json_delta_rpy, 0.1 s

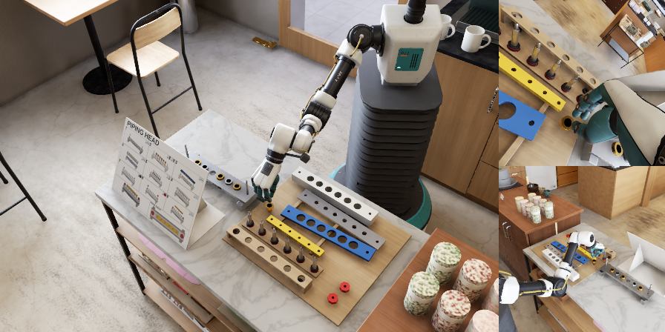R 614 -490 892, 0 0 -100, 85 -53 0, 6, tips 15 34 124, 24 53 126, 6 58 125, -10 40 67, -21 39 60. Base. Camera 1661 -369 2160, -68 -12 -73, -11 99 -6

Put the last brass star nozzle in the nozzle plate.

{"arm": {"grip": 0.42, "middle": {"middle_x": 0.0, "middle_y": 1.6, "middle_z": 0.0}}}
